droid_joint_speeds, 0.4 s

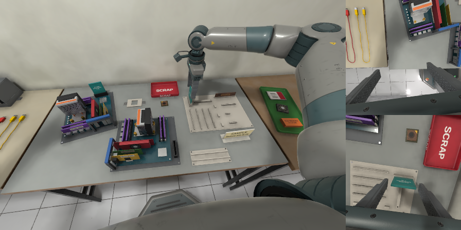R joints 96 39 -100 97 -86 84 -27, 633 -219 98, 0 0 -100, 100 -10 0, 84. L joints -2 116 14 114 -62 89 -151, 426 492 306, 0 0 -100, 3 -100 0, 128. Torso joints 626. Base. Head -12 52. Camera 128 -14 564, 60 -12 -79, -20 -98 0

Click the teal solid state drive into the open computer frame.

[-0.02, 0.00, -0.01, 0.00, -0.02, -0.02, 0.00, 0.34, 0.00, 0.00, 0.00, 0.00, 0.00, 0.00, 0.00, 0.00, 0.000, 0.000, 0.000, 0.000, 0.00, 0.00]
